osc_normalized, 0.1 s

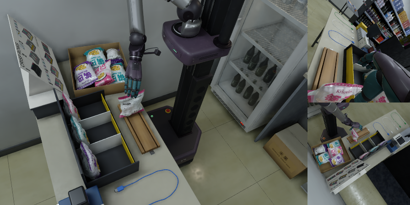R 383 131 1048, 22 12 -97, 34 92 19, 96, tips 15 -32 110, 21 95 125, 4 96 125, -12 95 122, -28 98 106. Base. Camera 683 838 1896, -32 -55 -77, -90 42 8

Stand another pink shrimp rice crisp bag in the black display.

[0.000, -0.009, 0.009, 0.038, 0.009, 0.040, -1.00, 0.000, 0.019, 0.012, 0.000, -0.009, 0.000, 0.000, -0.007, 0.000, 0.000, 0.000, 0.000, 0.000, 0.000, 0.000, 0.000, 0.000, 0.000]
